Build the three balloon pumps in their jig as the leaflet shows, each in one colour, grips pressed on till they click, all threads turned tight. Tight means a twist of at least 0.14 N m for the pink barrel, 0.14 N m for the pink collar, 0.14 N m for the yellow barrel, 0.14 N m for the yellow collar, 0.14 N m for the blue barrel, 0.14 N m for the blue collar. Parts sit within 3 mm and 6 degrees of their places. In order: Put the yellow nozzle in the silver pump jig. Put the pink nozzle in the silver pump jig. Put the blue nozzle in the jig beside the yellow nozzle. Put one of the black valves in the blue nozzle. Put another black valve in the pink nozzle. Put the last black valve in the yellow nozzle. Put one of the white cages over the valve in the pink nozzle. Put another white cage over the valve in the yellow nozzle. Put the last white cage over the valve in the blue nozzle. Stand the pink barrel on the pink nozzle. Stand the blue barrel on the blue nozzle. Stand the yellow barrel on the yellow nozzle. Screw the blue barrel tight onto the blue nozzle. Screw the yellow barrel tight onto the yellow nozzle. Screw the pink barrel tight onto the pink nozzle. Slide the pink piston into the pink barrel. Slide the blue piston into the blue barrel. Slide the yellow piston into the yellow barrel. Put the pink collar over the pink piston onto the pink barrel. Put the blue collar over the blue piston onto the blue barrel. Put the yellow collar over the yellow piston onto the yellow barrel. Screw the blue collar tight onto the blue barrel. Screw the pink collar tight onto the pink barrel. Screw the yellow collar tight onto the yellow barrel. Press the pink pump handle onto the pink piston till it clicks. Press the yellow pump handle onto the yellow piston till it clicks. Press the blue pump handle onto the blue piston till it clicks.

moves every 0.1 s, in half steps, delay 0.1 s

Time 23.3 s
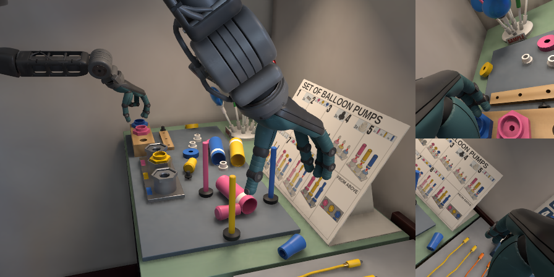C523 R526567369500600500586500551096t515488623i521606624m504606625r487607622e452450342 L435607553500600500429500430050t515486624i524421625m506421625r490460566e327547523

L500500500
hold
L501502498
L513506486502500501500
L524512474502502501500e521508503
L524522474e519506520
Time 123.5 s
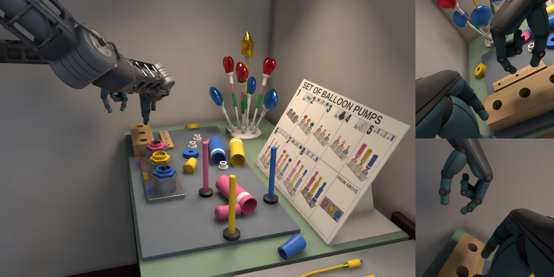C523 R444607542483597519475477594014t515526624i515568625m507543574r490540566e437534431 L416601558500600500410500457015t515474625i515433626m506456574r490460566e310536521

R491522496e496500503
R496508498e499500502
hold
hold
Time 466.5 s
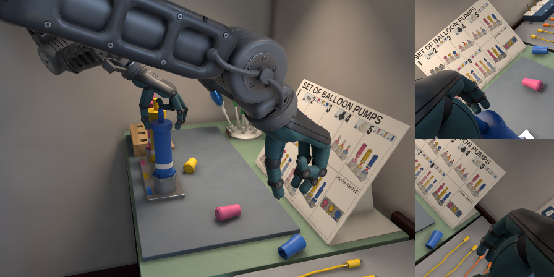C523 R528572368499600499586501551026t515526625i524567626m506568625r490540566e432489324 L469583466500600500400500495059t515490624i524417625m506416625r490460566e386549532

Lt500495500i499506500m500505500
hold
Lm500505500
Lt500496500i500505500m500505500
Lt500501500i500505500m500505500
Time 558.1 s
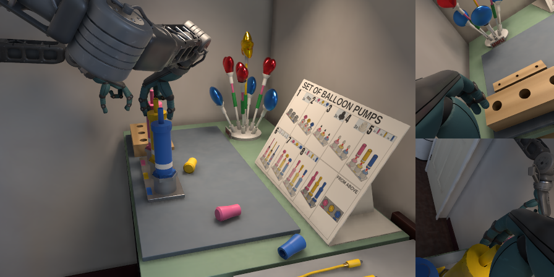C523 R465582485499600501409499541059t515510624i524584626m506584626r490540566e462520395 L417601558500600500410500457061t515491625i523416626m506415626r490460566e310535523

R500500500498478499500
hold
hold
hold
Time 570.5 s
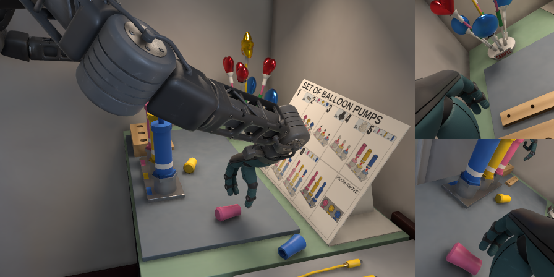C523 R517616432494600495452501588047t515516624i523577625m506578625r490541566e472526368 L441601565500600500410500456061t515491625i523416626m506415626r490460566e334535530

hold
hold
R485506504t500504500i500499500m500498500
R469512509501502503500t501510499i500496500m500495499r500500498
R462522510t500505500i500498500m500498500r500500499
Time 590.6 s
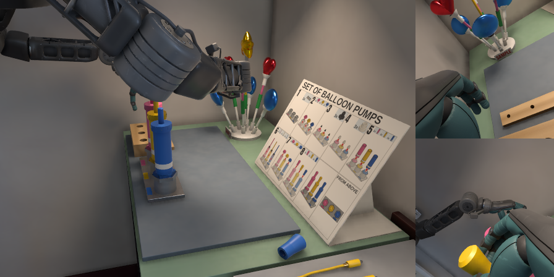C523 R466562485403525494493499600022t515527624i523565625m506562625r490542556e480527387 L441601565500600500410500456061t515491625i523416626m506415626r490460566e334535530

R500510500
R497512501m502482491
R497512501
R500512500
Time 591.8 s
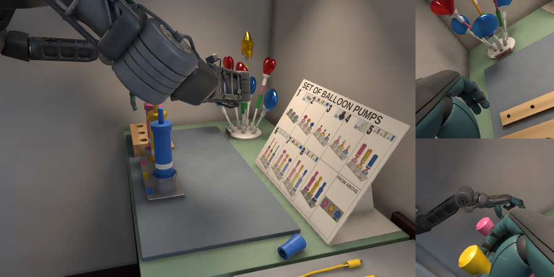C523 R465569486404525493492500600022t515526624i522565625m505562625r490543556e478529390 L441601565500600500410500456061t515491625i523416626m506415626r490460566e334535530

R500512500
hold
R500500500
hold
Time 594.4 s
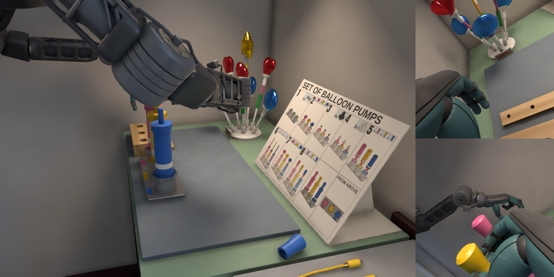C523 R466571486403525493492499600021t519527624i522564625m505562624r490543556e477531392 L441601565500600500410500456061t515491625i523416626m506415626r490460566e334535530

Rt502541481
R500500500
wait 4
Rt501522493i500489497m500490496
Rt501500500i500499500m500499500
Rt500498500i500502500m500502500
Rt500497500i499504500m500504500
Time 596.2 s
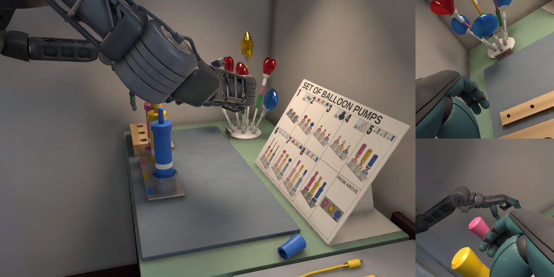C523 R472571486404527492492500600044t515517624i523576626m506576625r490540565e479529394 L441601565500600500410500456061t515491625i523416626m506415626r490460566e334535530

R592514445500486469500
R588534425501482458500e532460493
R582550413503478453500e528462485
R581554408505476449500
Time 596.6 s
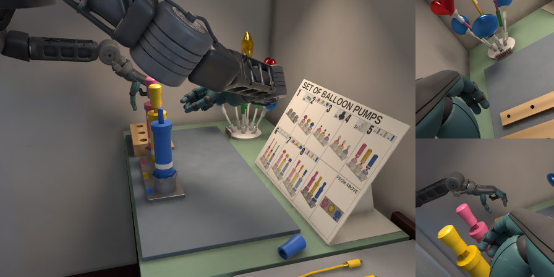C523 R488576474413547483482503598043t515518624i524576626m506576625r490540566e484524394 L441601565500600500410500456061t515491625i523416626m506415626r490460566e334535530

R580554410507476450500
R578554409509476451500
R578554409510474452500
R578554409510474452500e504480464
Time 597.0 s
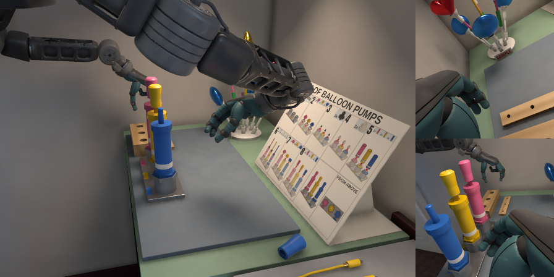C523 R507589452442577473466507594043t515518624i524576626m506576625r490540566e487518387 L441601565500600500410500456061t515491625i523416626m506415626r490460566e334535530

R579556407512476452500e501482461
R577556406515476452500
R577556406517476452500
R577556406518476453500
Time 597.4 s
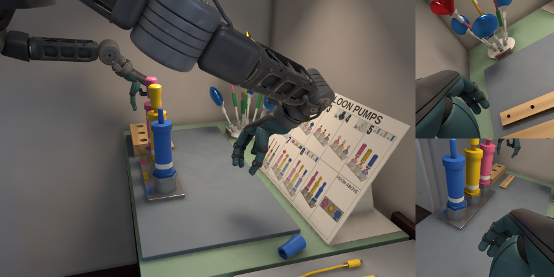C523 R522600436471592474455511589043t515518624i524576626m506576625r490540566e487515381 L441601565500600500410500456061t515491625i523416626m506415626r490460566e334535530

R574558407519478456500
R570554412518478458500
R563550422517480461500
R555542433516482468500
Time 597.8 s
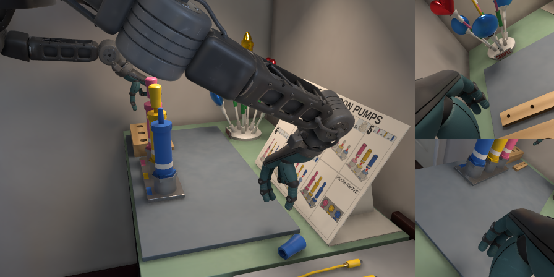C523 R538611417503599484446515583043t515518624i524576626m506576625r490540566e484517374 L441601565500600500410500456061t515491625i523416626m506415626r490460566e334535530

R539540452511488477500
R524540474507492486500
R509532491504496493500
R504516497
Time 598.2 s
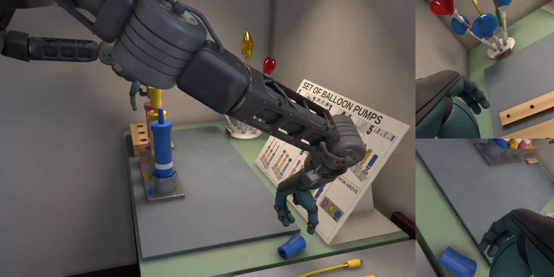C523 R545620409519598492442517579043t515518624i524576626m506576625r490540566e482520376 L441601565500600500410500456061t515491625i523416626m506415626r490460566e334535530

hold
hold
hold
hold
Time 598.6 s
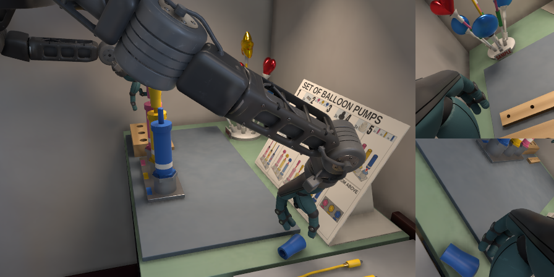C523 R546621409519598492442518579043t515518624i524576626m506576625r490540566e482521378 L441601565500600500410500456061t515491625i523416626m506415626r490460566e334535530

hold
R488506492500502500500e497496483
R477512482
R475520479502504501500
R481526484
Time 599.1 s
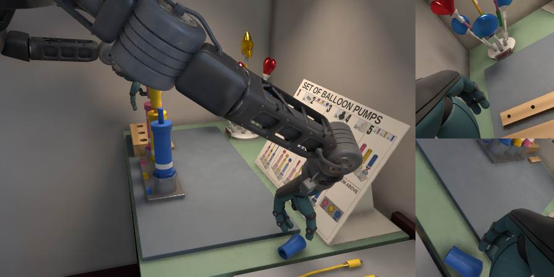C523 R543622406519598492442518580043t515518624i524576626m506576625r490540566e481521373 L441601565500600500410500456061t515491625i523416626m506415626r490460566e334535530

R489530495
R496528500
R498524499
R498518499
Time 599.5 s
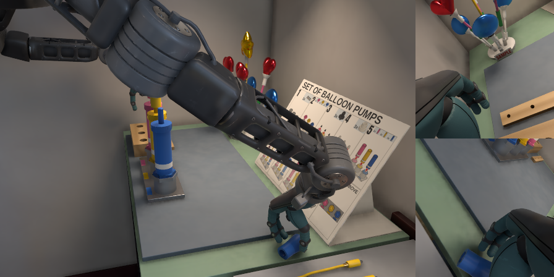C523 R541627405519598493443517581043t515518624i524576626m506576625r490540566e480523376 L441601565500600500410500456061t515491625i523416626m506415626r490460566e334535530

R500510500
hold
hold
hold
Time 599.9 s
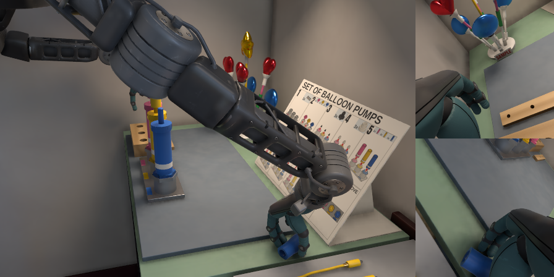C523 R541629405519598493443517581043t515518624i524576625m506576625r490540566e480524379 L441601565500600500410500456061t515491625i523416626m506415626r490460566e334535530

Rt500504500i500495500m500496500
hold
Rt500504500i500495500m500496500
Rt500504500i500495500m500496500
Ri500495500m500496500
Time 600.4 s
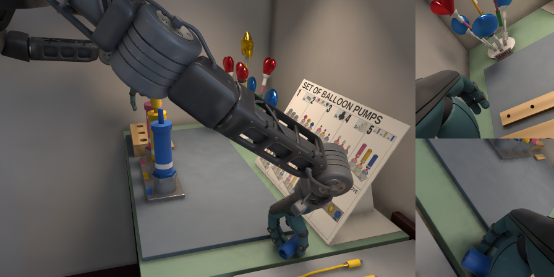C523 R541629405519598493443517581033t515522624i524570626m506571625r490540566e480524379 L441601565500600500410500456061t515491625i523416626m506415626r490460566e334535530

Rt500503500i500494500m500496500
Rt500503500i500494500m500496500
Rt500504500i500494500m500496500
Rt499500500i499498500m500501500
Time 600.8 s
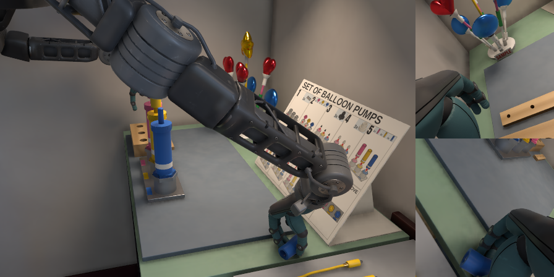C523 R541629405519598493443517581027t515524624i524564626m506567625r490540566e480524379 L441601565500600500410500456061t515491625i523416626m506415626r490460566e334535530

Rt501514497i498493498m500495498r500501499
Rt503529491i497487495m499488495r500500497
Rt505537484i497482492m499483492
R500492500t504536485i498481492r500500497
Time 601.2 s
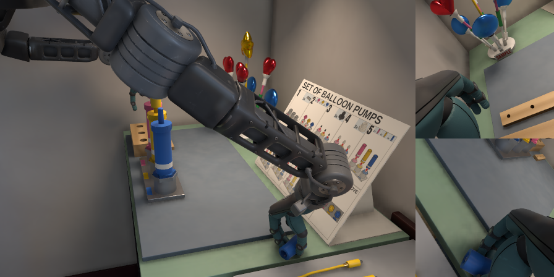C523 R541629405519598493443517581023t515527624i523563625m506566625r490540564e480524379 L441601565500600500410500456061t515491625i523416626m506415626r490460566e334535530

R500474500t504536484i498479492m499482492r500500497
R501456498t504535485r500500497
R501442498r500500497
R500442500
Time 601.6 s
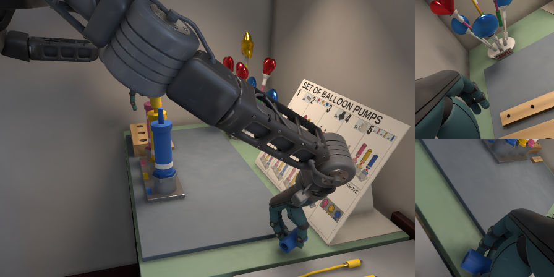C523 R541623405519598493443517581022t515527624i524563625m506566625r490540560e480522373 L441601565500600500410500456061t515491625i523416626m506415626r490460566e334535530

R500450500t504536484r500501497
R499468502
hold
R500496500r500501499
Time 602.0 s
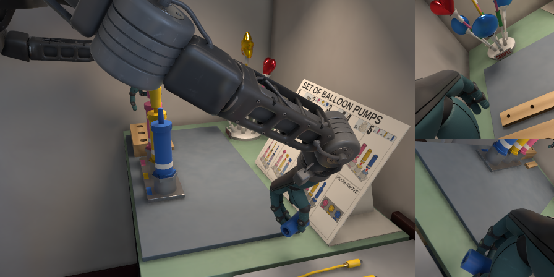C523 R541615405519598493443517581022t515527624i524563625m505566625r490541557e478517365 L441601565500600500410500456061t515491625i523416626m506415626r490460566e334535530

hold
hold
Rm500482493r500501499
hold
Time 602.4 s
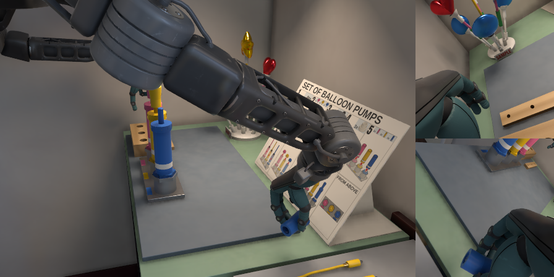C523 R541614405519598493443517581022t515527624i524563625m506566625r490542556e478517365 L441601565500600500410500456061t515491625i523416626m506415626r490460566e334535530

R502500501e487518505
Re479530507
Re476534508
Re480530510
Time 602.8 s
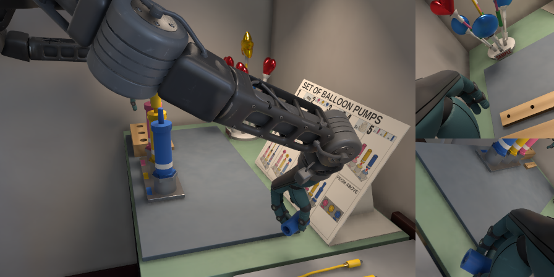C523 R541615405519598493443517581022t515527624i525563625m507566625r490543556e477520366 L441601565500600500410500456061t515491625i523416626m506415626r490460566e334535530

Re478530514
R502498501e478530518
R502500501498502499500e478532518
R503500499t505536485m499481492e479530521
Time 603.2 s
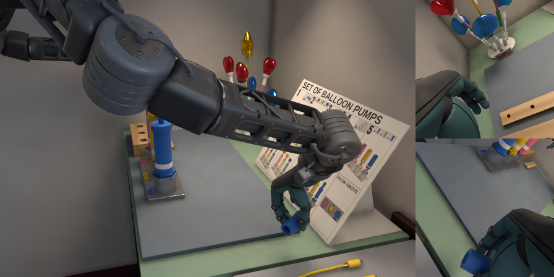C523 R541614405519598493443517581022t515527624i525563625m507566625r490543556e471528369 L441601565500600500410500456061t515491625i523416626m506415626r490460566e334535530

Re480530523
Re482528527
R500500500e483528530
Re484526532
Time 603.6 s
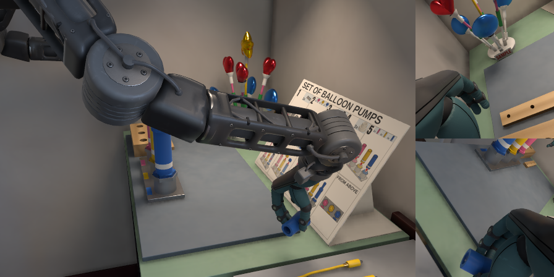C523 R541615405519598493443517581022t515527624i525563625m508566625r490543556e468534375 L441601565500600500410500456061t515491625i523416626m506415626r490460566e334535530

R501500498e485524535
Rt506536484e486522538
R501500498e488520539
Re492514530
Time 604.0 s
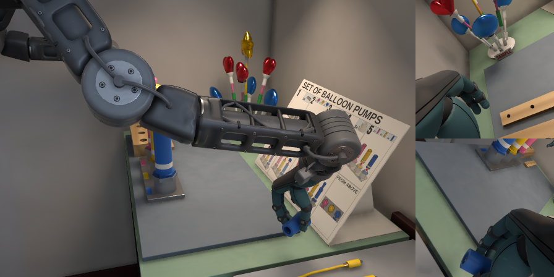C523 R541615405519598493443517581022t515527624i525563625m508566625r490543556e466538380 L441601565500600500410500456061t515491625i523416626m506415626r490460566e334535530

hold
hold
hold
hold
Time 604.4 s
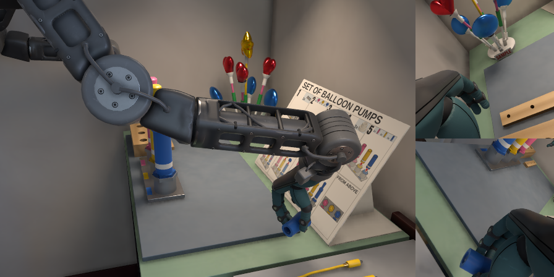C523 R541615405519598493443517581022t516527624i525563625m508566625r490543556e465539384 L441601565500600500410500456061t515491625i523416626m506415626r490460566e334535530

R498472504501500498500
R492444507502500496500
R475422519507502490500
R455416533514506485500
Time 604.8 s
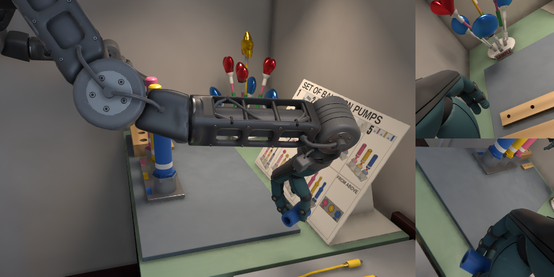C523 R540607406521598493444517581022t516527624i525563625m508566625r490543556e463540382 L441601565500600500410500456061t515491625i523416626m506415626r490460566e334535530

R432424547521512475500
R416436557527516468500e358546490
R403444566530520461500t506536484m497481491e334540508
R398446572531522455500e315528523
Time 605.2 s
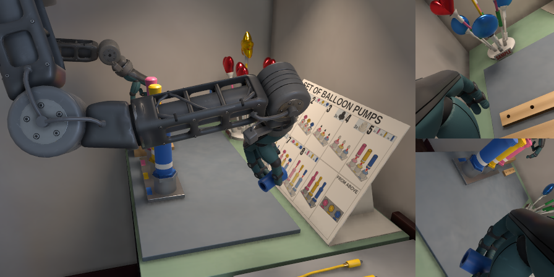C523 R525591419542590506456514589022t516527624i525563625m508566625r490543556e433550378 L441601565500600500410500456061t515491625i523416626m506415626r490460566e334535530

R394448575531524451500e307502508
R393450577527524449500e310472483
R392448581526524448500t504537484m499483492e318448480
R392448583525524445500
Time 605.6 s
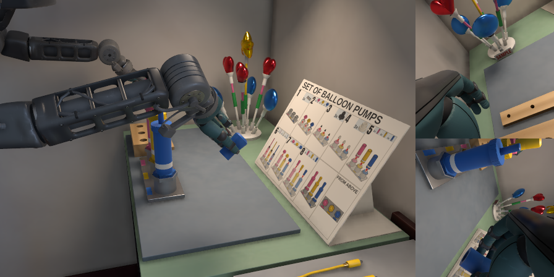C523 R505580434572569512475509596022t518527624i525563626m506565625r490543556e395547377 L441601565500600500410500456061t515491625i523416626m506415626r490460566e334535530

R395448582520524445500
R402452577516524445500
R413454569511522450500
R422462560509518455500
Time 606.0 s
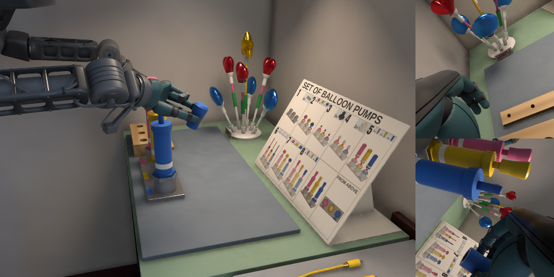C523 R487570449591541506492504600022t518527624i525563626m505565625r490543556e371535382 L441601565500600500410500456061t515491625i523416626m506415626r490460566e334535530

R430466557506516461500t502537484
R437472552502514463500
R440474549502514465500
R445478544501514467500e508506493
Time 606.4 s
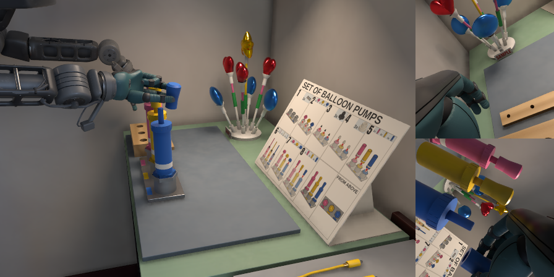C523 R472562461599512495505502600022t517527624i525563626m505565625r490543556e362526379 L441601565500600500410500456061t515491625i523416626m506415626r490460566e334535530

R459494533502510474500e515514496
R480516519e519518498
R494524508501502494500
R499514502
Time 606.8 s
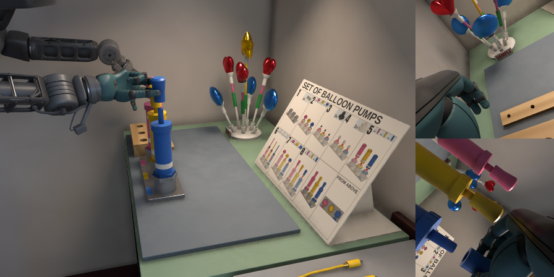C523 R466562465599500490510500599022t517527624i525563626m505565625r490543556e364528379 L441601565500600500410500456061t515491625i523416626m506415626r490460566e334535530

R500504500500500500500
hold
hold
R500502500t502539482i496478491
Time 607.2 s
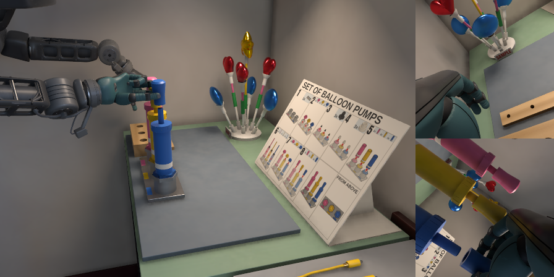C523 R466563465599500490510500599022t517527624i525563626m505565625r490543556e366529379 L441601565500600500410500456061t515491625i523416626m506415626r490460566e334535530

R500506500t502541481i496477491m500481491
R498510499
R498512499
R500512500
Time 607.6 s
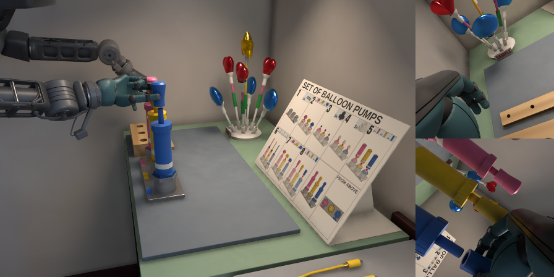C523 R466565465599500490510500599022t514527624i527561625m507566625r490543556e366529378 L441601565500600500410500456061t515491625i523416626m506415626r490460566e334535530

R500510500498500499500
R500512500t507541480
R498514499
R498500499
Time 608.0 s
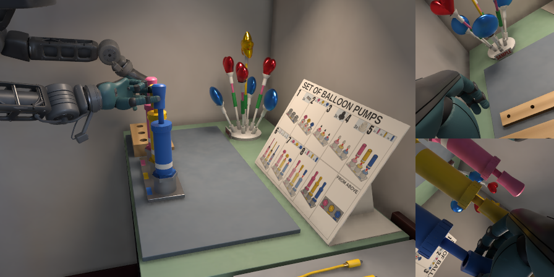C523 R466566465599499490510501599022t512527624i527561625m507566625r490543556e367530378 L441601565500600500410500456061t515491625i523416626m506415626r490460566e334535530

Rt510542480m498479490
R498498499
hold
hold
